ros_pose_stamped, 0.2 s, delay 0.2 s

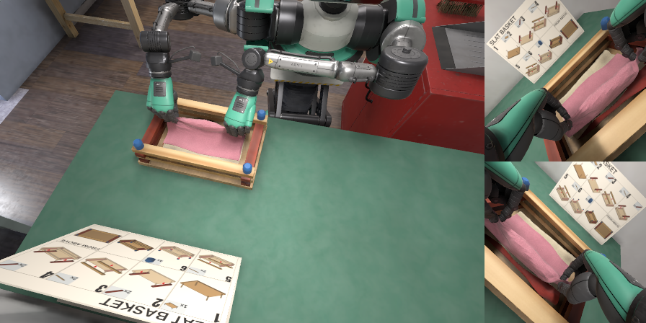R 369 -435 879, -9 3 -100, 100 4 -9, 0, tips 16 38 123, 17 54 124, 7 45 63, -10 43 56, -22 42 51. L 400 -243 880, -6 2 -100, -95 30 6, 0, tips 15 -40 124, 17 -53 125, 7 -45 63, -11 -43 56, -22 -42 51. Base. Camera 845 -183 1511, -48 -4 -88, -10 100 1
right_pose: {position: {x: 0.3687, y: -0.4352, z: 0.8795}, orientation: {x: -0.693, y: -0.720, z: 0.022, w: 0.043}}
right_gripper: {position: 0.0000}
right_thumb: {thumb_x: 0.0161, thumb_y: 0.0385, thumb_z: 0.1231}
right_index: {index_x: 0.0169, index_y: 0.0536, index_z: 0.1244}
right_middle: {middle_x: 0.0067, middle_y: 0.0448, middle_z: 0.0627}
right_ring: {ring_x: -0.0098, ring_y: 0.0426, ring_z: 0.0559}
right_little: {little_x: -0.0221, little_y: 0.0420, little_z: 0.0509}
left_pose: {position: {x: 0.4003, y: -0.2426, z: 0.8799}, orientation: {x: 0.589, y: -0.807, z: -0.025, w: 0.019}}
left_gripper: {position: 0.0000}
left_thumb: {thumb_x: 0.0151, thumb_y: -0.0399, thumb_z: 0.1236}
left_index: {index_x: 0.0167, index_y: -0.0525, index_z: 0.1247}
left_middle: {middle_x: 0.0067, middle_y: -0.0450, middle_z: 0.0630}
left_ring: {ring_x: -0.0106, ring_y: -0.0429, ring_z: 0.0558}
left_little: {little_x: -0.0221, little_y: -0.0417, little_z: 0.0507}
base: {forward: 0.0000, left: 0.0000, turn_left: 0.000}

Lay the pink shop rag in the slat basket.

right_pose: {position: {x: 0.3600, y: -0.4335, z: 0.8741}, orientation: {x: -0.692, y: -0.719, z: 0.031, w: 0.053}}
right_thumb: {thumb_x: 0.0184, thumb_y: 0.0626, thumb_z: 0.1121}
right_index: {index_x: 0.0212, index_y: 0.0294, index_z: 0.1114}
right_middle: {middle_x: 0.0067, middle_y: 0.0448, middle_z: 0.0625}
right_ring: {ring_x: -0.0107, ring_y: 0.0424, ring_z: 0.0562}
right_little: {little_x: -0.0217, little_y: 0.0419, little_z: 0.0507}
left_pose: {position: {x: 0.3917, y: -0.2416, z: 0.8751}, orientation: {x: 0.589, y: -0.807, z: -0.034, w: 0.032}}
left_thumb: {thumb_x: 0.0185, thumb_y: -0.0655, thumb_z: 0.1117}
left_index: {index_x: 0.0216, index_y: -0.0280, index_z: 0.1119}
left_middle: {middle_x: 0.0067, middle_y: -0.0450, middle_z: 0.0629}
left_ring: {ring_x: -0.0103, ring_y: -0.0429, ring_z: 0.0558}
left_little: {little_x: -0.0217, little_y: -0.0417, little_z: 0.0507}
base: {forward: 0.0000, left: 0.0001, turn_left: 0.000}
